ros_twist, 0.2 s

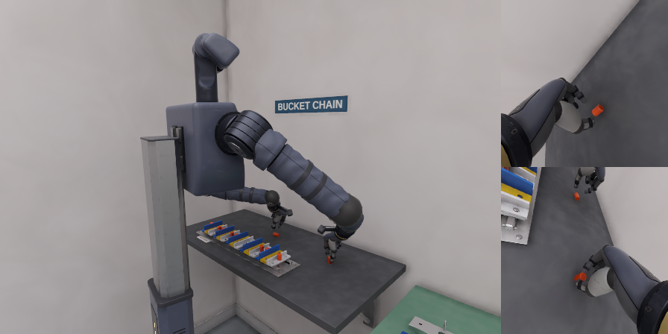R 528 -89 25, 1 3 -100, 33 94 3, 5, tips 16 32 124, 16 59 125, 7 45 63, -10 43 56, -22 42 51. L 498 248 51, -10 32 -94, -95 -31 -1, 20, tips 15 -23 124, 15 -71 125, 6 -44 74, -10 -40 66, -22 -39 59. Base. Camera -323 -890 617, 50 85 -18, 86 -51 -2

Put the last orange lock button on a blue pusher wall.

right_twist: {linear: {x: 0.000, y: 0.000, z: 0.000}, angular: {x: 0.00, y: 0.00, z: 0.00}}
right_gripper: {position: 0.000}
right_thumb: {thumb_x: 0.000, thumb_y: 0.000, thumb_z: 0.000}
right_index: {index_x: 0.000, index_y: 0.000, index_z: 0.000}
right_middle: {middle_x: 0.000, middle_y: 0.000, middle_z: 0.000}
right_ring: {ring_x: 0.000, ring_y: 0.000, ring_z: 0.000}
right_little: {little_x: 0.000, little_y: 0.000, little_z: 0.000}
left_twist: {linear: {x: 0.004, y: -0.005, z: -0.026}, angular: {x: 0.61, y: 0.19, z: 0.00}}
left_gripper: {position: 0.019}
left_thumb: {thumb_x: 0.000, thumb_y: 0.000, thumb_z: 0.000}
left_index: {index_x: 0.000, index_y: 0.000, index_z: 0.000}
left_middle: {middle_x: 0.000, middle_y: 0.000, middle_z: 0.000}
left_ring: {ring_x: 0.000, ring_y: 0.000, ring_z: 0.000}
left_little: {little_x: 0.000, little_y: 0.000, little_z: 0.000}
cmd_vel: {linear: {x: 0.000, y: 0.000}, angular: {z: 0.00}}
